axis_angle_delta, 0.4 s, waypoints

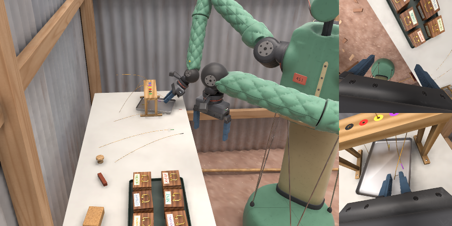R 311 -729 831, 50 -49 -72, -71 -71 0, 20. L 782 -115 1093, 0 0 -100, 0 -100 0, 110. Camera 1665 441 1740, -67 -56 -49, -65 76 0

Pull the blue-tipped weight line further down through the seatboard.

right position: 1.1 -0.8 -0.7; rotation: -0.69 -0.72 0.00 7.5
left position: 0.1 0.0 -0.1
